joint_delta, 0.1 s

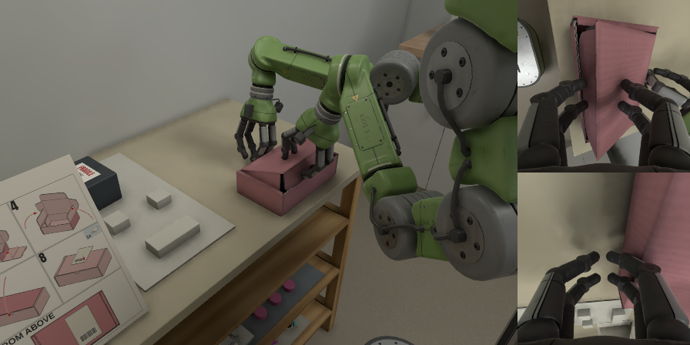R joints -14 27 46 22 57 -119 -125, 599 6 48, -9 27 -96, -100 -4 8, 8, tips 18 -13 147, 18 11 146, -18 13 146, -18 -13 146. L joints -35 -30 68 84 33 -128 -104, 447 12 98, 38 0 -92, 92 1 38, 45, tips 18 30 147, 18 -31 147, -18 -31 147, -18 30 147. Torso joints 691. Base. Camera -2 667 603, 54 -62 -57, -75 -67 1

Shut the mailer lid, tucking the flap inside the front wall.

R500497501502499501501507t500500500i500507502m500500500r500500500 L510502531451559453531510t500507500i500496500m500496500r500505500 B500500500
